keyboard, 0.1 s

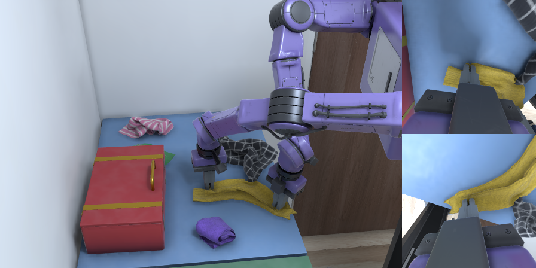R 207 872 907, -10 99 10, -69 -14 71, 4. L 9 874 995, 0 100 3, 98 0 18, 3. Base. Camera 890, -1 57 82, 100 2 0

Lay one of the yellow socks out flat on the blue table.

R> z3 L> a1 r5 s1 i1 x1
